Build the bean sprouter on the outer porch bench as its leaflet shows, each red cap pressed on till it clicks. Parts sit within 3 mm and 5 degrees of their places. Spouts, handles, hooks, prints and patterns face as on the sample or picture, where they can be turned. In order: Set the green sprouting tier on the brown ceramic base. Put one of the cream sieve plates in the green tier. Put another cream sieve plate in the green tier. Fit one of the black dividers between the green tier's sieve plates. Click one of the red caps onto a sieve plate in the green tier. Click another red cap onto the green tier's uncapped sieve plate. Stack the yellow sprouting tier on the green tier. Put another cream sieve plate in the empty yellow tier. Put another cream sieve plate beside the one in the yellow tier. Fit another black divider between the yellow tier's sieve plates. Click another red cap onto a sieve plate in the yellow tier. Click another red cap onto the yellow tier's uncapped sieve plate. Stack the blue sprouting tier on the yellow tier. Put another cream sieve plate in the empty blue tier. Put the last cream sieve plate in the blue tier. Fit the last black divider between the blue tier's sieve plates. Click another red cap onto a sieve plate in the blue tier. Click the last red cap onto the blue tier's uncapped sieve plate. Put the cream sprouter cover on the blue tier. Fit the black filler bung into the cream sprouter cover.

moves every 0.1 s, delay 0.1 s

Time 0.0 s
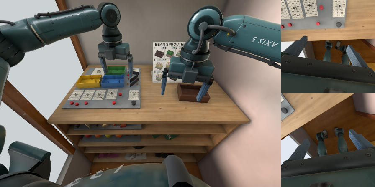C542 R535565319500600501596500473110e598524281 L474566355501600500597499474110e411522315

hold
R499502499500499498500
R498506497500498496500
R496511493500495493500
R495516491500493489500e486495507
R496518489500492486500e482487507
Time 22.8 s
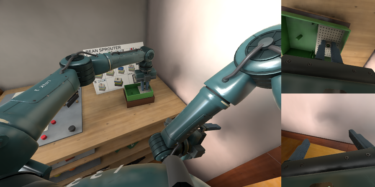C542 R565599296592532524524408532110e556519292 L505607376499600500596501526016e450544325

L500506500
hold
hold
L500502500500500501510
hold
hold
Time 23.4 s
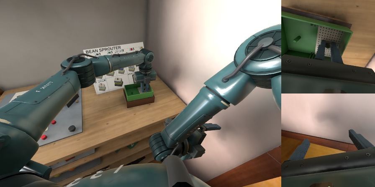C542 R565599296592532524524408532110e556519293 L505609376499600500596501526020e451545325

hold
L500497500
L500490500
L498479500
L494467498500499500500
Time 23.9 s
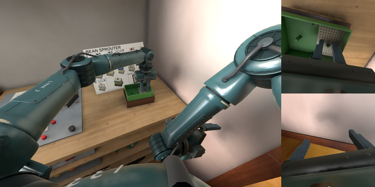C542 R565599296592532524524408532110e556519292 L505606375499600500596501526026e451544325

Re500500500 L482469493e474481501
L464482486500499500500
L452494482500498500504
L449499481
L449501480500498500500
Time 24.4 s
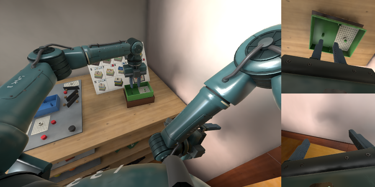C542 R566599296592532524524408532110e556519293 L489596369499600501596501529030e433538324

L449503480
L449504480499498500500e451499478
L449504480e455497476
L450504480500498500500
L450505480
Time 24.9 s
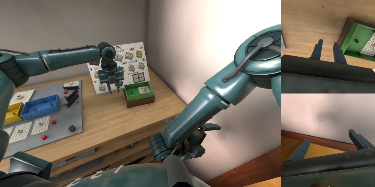C542 R565599296592532524524408532110e556519293 L461597358500600500595500532030e405538314

L449505480499498500500
L450505481
L450506481500499501500
L450506480500498501500
L450506480499498500500
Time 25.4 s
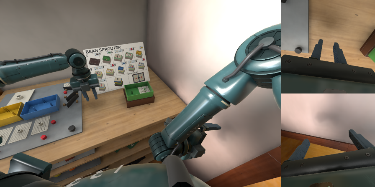C542 R565599296592532524524408532110e556519292 L434600347499600501594500534030e384539295

L450507480499498500500
L450507480
L450507480500498500500
L451508480
L451509480500498500500
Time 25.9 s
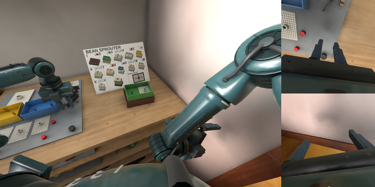C542 R565599296592532524524408532110e556519293 L407604336500600500593500538030e372540273

L451509480
Re499500500 L452510481500498500500e495501468
L456511483
L464511486500499500500
L475510489
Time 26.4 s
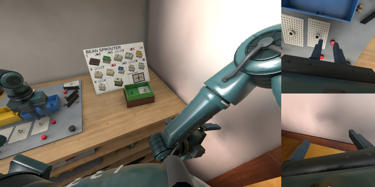C542 R566599296592532524524408532110e556519293 L382609326500600501592500540030e368540255

L485508494
L492505497
hold
hold
hold
L500504500
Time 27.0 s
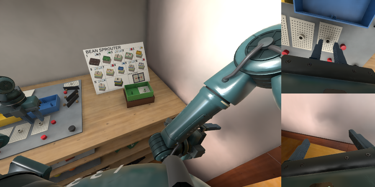C542 R565599296592532524524408532110e555519293 L375612323500600500591500541030e368539251

L500508499
L500512499
L500514499
L500512500
L500508500
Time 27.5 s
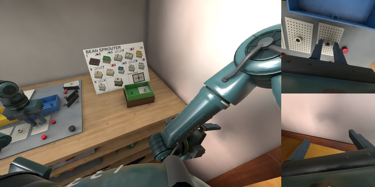C542 R565599296592532524524408532110e555519292 L375618323500600500591500540030e368539252

hold
hold
hold
L500500500500500500480
hold
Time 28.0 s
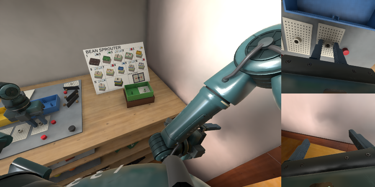C542 R565599296592532524524408532110e555519293 L376619323500600500591500540029e368539253

hold
hold
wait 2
L500496500
L500490500
L506482503
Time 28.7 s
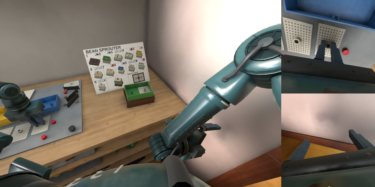C542 R565599296592532524524408532110e556519292 L376618323500600500591500540016e368539253

L517476507
L531476513499501500500
L541481517
L547486520500502500500
L548488521
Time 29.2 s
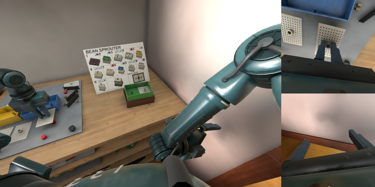C542 R565599296592532524524408532110e555519293 L388608328500600500592500540016e368539257

L549489521500502500500
L549490521500502500500
L549491521500502500500
L549491521500502499500
Re500499500 L550491521501502499500e520496540
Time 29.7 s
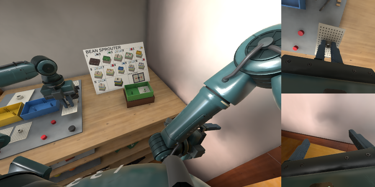C542 R565599296592532524524408532110e555519293 L414602339499600500593501536016e374540277

L549492521501502500500
L549492521500502500500
L549494520500502500500
L549494521500502500500
L550494521500502499500
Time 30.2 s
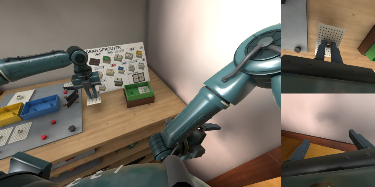C542 R565599296592532524524408532110e555519292 L441598351500600500594500533016e387539299

L550494521500502499500
L549495520e541495529
L549496520501502500500
L549497521501502500500
L545500518500502500500
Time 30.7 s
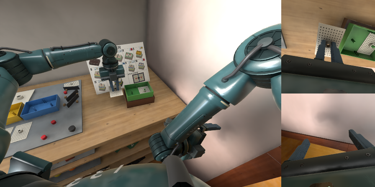C542 R565599296592532524524408532110e555519293 L468595362500600500595500530016e409537316

L537502515
L527503511501501499500
L516504507
L508504504
hold
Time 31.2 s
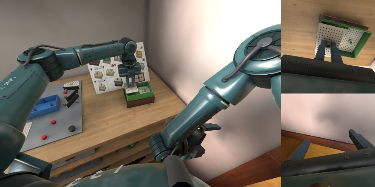C542 R565599296592532524524408532110e555519293 L485596370500600500596500527016e427538323

hold
hold
hold
L500505499500501501500
L500509499
L500510499500500501500
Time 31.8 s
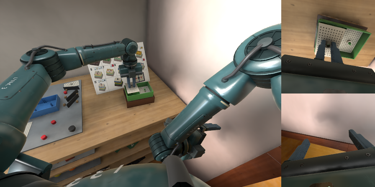C542 R565599296592532524524408532110e555519293 L486597370500600500596500527016e428539323

L500510500
L500510500
L500511500
L500514500e502502501
L500517500
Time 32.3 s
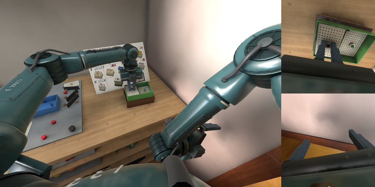C542 R565599296592532524524408532110e555519293 L486603370499600500596501527016e429542323

L500514501
L500511500
L500506500
hold
hold
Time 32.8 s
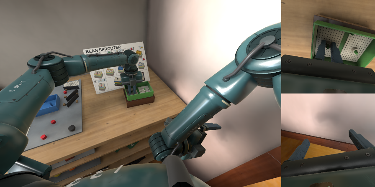C542 R565598296592532524524408532110e556519292 L486609370499600500596501527016e429543324

L500502500500500501510
hold
hold
hold
L500497500
L500491500
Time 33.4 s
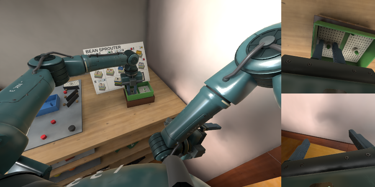C542 R565598296592532524524408532110e556519292 L486609370499600500596501527026e429543324

L499478500
L499465500
L487465499501502500500
L466477497502506500500
L450491497504508499494e453495484
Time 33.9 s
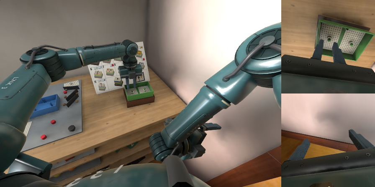C542 R565598296592532524524408532110e555519292 L484596370498600501597501526026e426538323

L446499496504509499500e452496480
L447503496504509500500
L447504496504508501500
L447505496504508500500
L447506495504509500500
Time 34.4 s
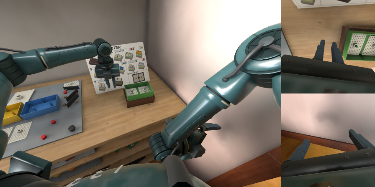C542 R565599296592532524524408532110e555519292 L456595368500600509599499510020e402537312

L447507496504509500500
L447508496504508500500
L448508496504508500500
L448509496504509500500
L449510496504509500500
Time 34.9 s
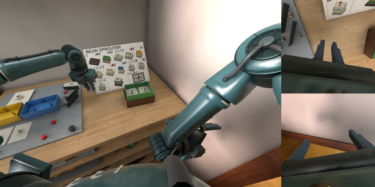C542 R565598296592532524524408532110e555519292 L427599365502599517600499494020e384540295

L450512496504508500500
L455513496503507500500
L463513497503506500500
L474511498502504500500
L485509498501502500500
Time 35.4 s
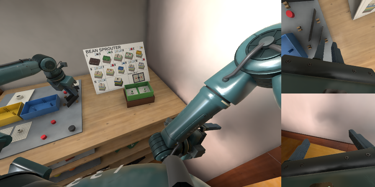C542 R565598296592532524524408532110e555519292 L402605363505597523598500480020e375541281

L493506500501501500500
L498503500
L500501500
hold
hold
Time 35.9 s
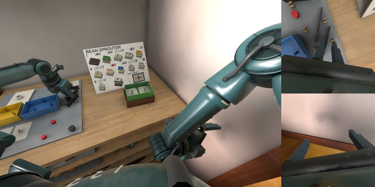C542 R565598296592532524524408532110e555519292 L398608362506597524597500477020e374541279

L499504500
L499509499
L499515499500499500500
L499518500
L500516500
L500510500
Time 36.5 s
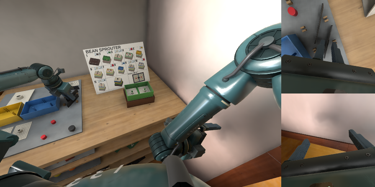C542 R565599296592532524524408532110e555519292 L397614362505597524598500478020e374542279

hold
L500501500
L500500500500500500480
hold
hold
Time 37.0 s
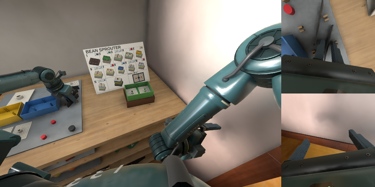C542 R565598296592532524524408532110e555519292 L397616362505597524598500478015e375542280

hold
L500498500
L500493500
L503486500
L516479502499498500500
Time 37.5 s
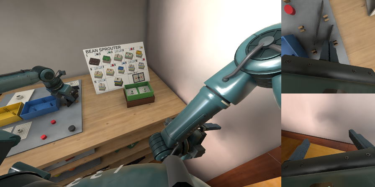C542 R565598296592532524524408532110e555519292 L397615362505597524598500478001e375542280

L531475503499495500500e504495511
L543477505499494500500e508495518
L548481505498493500500e512497524
L551484505498492500500e515497528
L552485505499492501500
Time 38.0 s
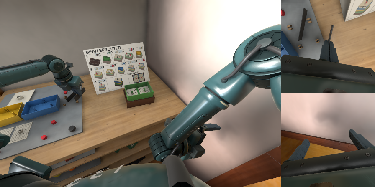C542 R565599296592532524524408532110e555519293 L415604364504597523599499487001e378541286

L553487505499493500500
L553488505498493500500
L553489505498492500500
L553490505499492500500e533493531
L554490505499492499500
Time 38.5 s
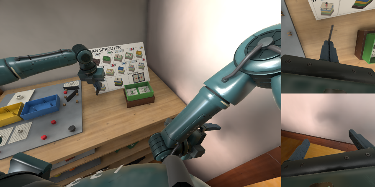C542 R565599296592532524524408532110e555519292 L443597367500598520600500501001e391539303

L553490506498492499500
L553492505498493500500
L554494505499493500500
L554495505499492500500
L552496504499492499500e546495517
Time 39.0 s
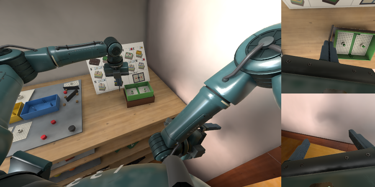C542 R565599296592532524524408532110e555519292 L473592370498599517599500516001e413536318

L545498504499494499500
L535501504499495500500
L523505502499497500500
L514505501
hold
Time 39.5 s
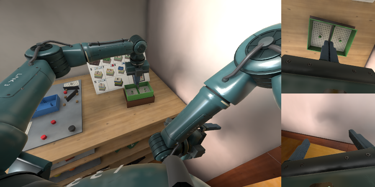C542 R565599296592532524524408532110e555519292 L494592372496599514596500527001e433536324

L502501500
L500500500500499500500
hold
hold
L500505500501501500500
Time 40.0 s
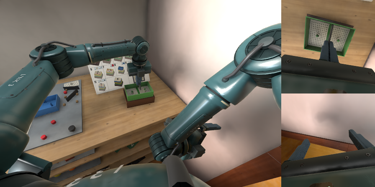C542 R565599296592532524524408532110e555519292 L496593372496599514596500527001e435536325

L500510501
L500510501
L500507501
L500506501501500500500
L499507502502500501500
